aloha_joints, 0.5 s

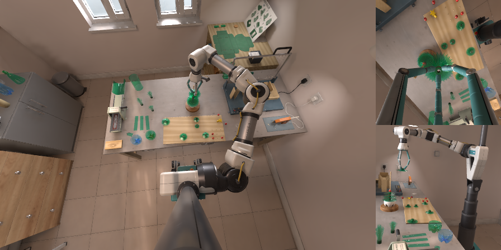R joints 111 26 -109 68 -69 88 97, 622 -97 361, -1 0 -100, -53 85 1, 17, tips 0 -15 199, 14 8 199, -12 7 199. Torso joints 415. Base. Camera 44 -11 1154, 37 -2 -93, -7 -100 0
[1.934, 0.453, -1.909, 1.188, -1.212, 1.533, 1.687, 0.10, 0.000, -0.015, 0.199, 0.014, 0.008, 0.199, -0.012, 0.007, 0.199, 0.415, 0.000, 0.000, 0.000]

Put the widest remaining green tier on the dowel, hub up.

[1.841, 0.252, -1.926, 0.701, -1.196, 1.578, 1.419, 0.01, 0.000, -0.005, 0.196, 0.001, -0.001, 0.194, 0.000, 0.000, 0.195, 0.415, 0.000, 0.000, 0.000]
